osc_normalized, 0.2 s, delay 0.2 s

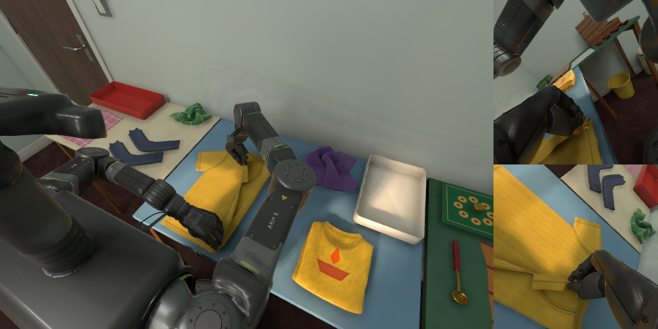R 555 20 58, 0 -38 -92, 0 92 -38, 0, tips 15 39 125, 22 51 126, 2 48 124, -12 47 122, -28 49 110. L 232 -51 39, 0 -38 -93, 0 93 -38, 0, tips 15 -40 124, 22 -52 126, 5 -49 126, -13 -47 122, -28 -49 110. Base. Camera 33 -304 725, 57 34 -74, 46 -89 -5

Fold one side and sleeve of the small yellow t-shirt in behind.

[0.002, 0.009, -0.031, -0.007, 0.001, 0.000, 1.00, 0.000, 0.000, 0.000, 0.000, 0.000, 0.000, 0.000, 0.000, 0.000, 0.000, 0.000, 0.000, 0.000, 0.000, 0.000, -0.003, -0.008, -0.011, -0.007, -0.001, 0.000, 1.00, 0.000, 0.000, 0.000, 0.000, 0.000, 0.000, 0.000, 0.000, 0.000, 0.000, 0.000, 0.000, 0.000, 0.000, 0.000, 0.000, 0.000, 0.000]
